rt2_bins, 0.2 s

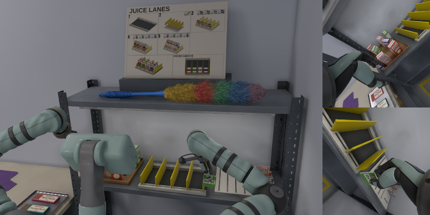R 522 -309 75, -16 -29 -94, 99 -7 -15, 0, tips 13 32 104, 18 44 105, 3 45 105. L 491 208 188, 0 0 -100, -99 13 0, 48, tips 12 -9 104, 17 -70 105, 4 -70 105. Base. Camera -410 -249 648, 95 12 -29, 12 -99 -4

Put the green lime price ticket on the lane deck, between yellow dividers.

0 129 164 128 131 131 127 255 128 128 128 128 128 128 128 128 128 128 128 128 128 128 128 104 128 128 128 128 128 128 128 128 128 128 128 128
